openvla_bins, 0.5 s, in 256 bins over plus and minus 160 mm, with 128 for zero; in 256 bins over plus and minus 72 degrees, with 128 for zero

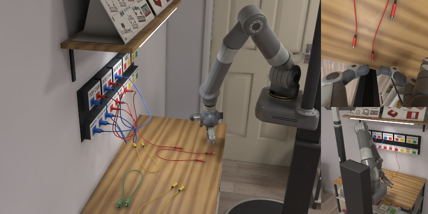R 254 166 1970, 7 87 48, -4 -48 88, 24, tips 0 -25 158, 30 125 157, 0 22 160, -30 125 157. Base. Camera 1852, 1 -91 -42

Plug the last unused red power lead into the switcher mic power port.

126 146 138 129 125 126 41 128 128 128 128 128 128 128 128 128 128 128 128 128 128 128
